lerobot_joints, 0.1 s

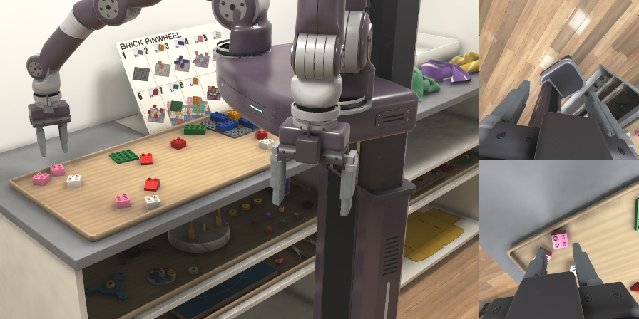R joints 43 70 34 30 0 46 45, 439 -542 79, 1 0 -100, -100 -3 -1, 44. L joints 50 0 29 140 1 10 -5, 187 336 281, 1 1 -100, 71 -71 0, 94. Torso joints 839. Base. Camera 657 1106 742, -38 -83 -40, -91 42 -1
{"right_j1.pos": 43.1, "right_j2.pos": 69.8, "right_j3.pos": 34.0, "right_j4.pos": 29.9, "right_j5.pos": 0.4, "right_j6.pos": 45.8, "right_j7.pos": 45.2, "right_grip.pos": 47, "left_j1.pos": 49.6, "left_j2.pos": 0.1, "left_j3.pos": 28.6, "left_j4.pos": 140.3, "left_j5.pos": 0.7, "left_j6.pos": 10.3, "left_j7.pos": -5.1, "left_grip.pos": 100, "t1.pos": 838.6, "forward.pos": 0.0, "left.pos": 0.0, "turn_left.pos": 0.0}

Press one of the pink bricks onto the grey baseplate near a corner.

{"right_j1.pos": 43.3, "right_j2.pos": 74.0, "right_j3.pos": 32.4, "right_j4.pos": 28.1, "right_j5.pos": 0.4, "right_j6.pos": 45.0, "right_j7.pos": 44.9, "right_grip.pos": 47, "left_j1.pos": 49.5, "left_j2.pos": 0.2, "left_j3.pos": 28.6, "left_j4.pos": 140.3, "left_j5.pos": 0.6, "left_j6.pos": 10.4, "left_j7.pos": -5.0, "left_grip.pos": 100, "t1.pos": 838.5, "forward.pos": 0.0, "left.pos": 0.0, "turn_left.pos": 0.0}
